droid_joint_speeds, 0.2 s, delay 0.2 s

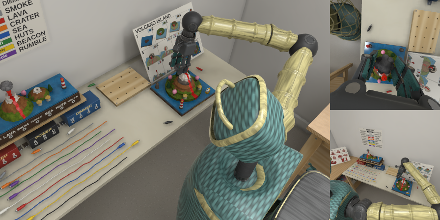R joints 139 78 53 118 108 88 -35, 586 -426 222, 5 16 -99, 96 -29 1, 47. Torso joints 580. Base. Camera -32 503 1204, 38 -53 -76, -76 -64 6

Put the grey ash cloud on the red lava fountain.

[0.02, 0.12, -0.02, -0.08, -0.07, 0.09, -0.17, 0.63, 0.000, 0.000, 0.000, 0.00]
